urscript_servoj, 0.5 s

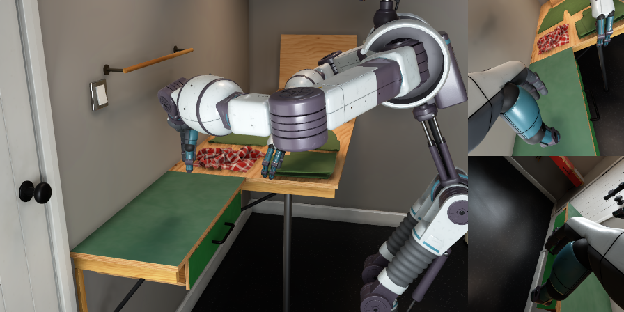R joints 86 58 -92 134 56 -46 -6, 462 -68 871, 18 -3 -98, 10 99 -1, 90, tips 21 3 153, 30 113 155, 5 113 155. L joints 96 67 -79 107 105 -57 -38, 653 277 998, 0 0 -100, -34 94 0, 80, tips 21 -8 153, 30 -108 154, 5 -108 155. Torso joints 487. Base. Camera 105 1658 1491, 27 -91 -31, -96 -28 -2
servoj([1.5050, 1.0126, -1.6100, 2.3447, 0.9810, -0.7954, -0.1081]) # right
rq_move(62) # right
set_thumb([0.021, 0.003, 0.153]) # right
set_index([0.030, 0.113, 0.155]) # right
set_middle([0.005, 0.113, 0.155]) # right
servoj([1.6707, 1.1780, -1.3708, 1.8613, 1.8263, -1.0015, -0.6683]) # left
rq_move(84) # left
set_thumb([0.021, -0.008, 0.153]) # left
set_index([0.030, -0.108, 0.154]) # left
set_middle([0.005, -0.108, 0.155]) # left
set_torso([0.487])
set_base([0.000, 0.000, 0.0000])

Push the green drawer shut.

halt
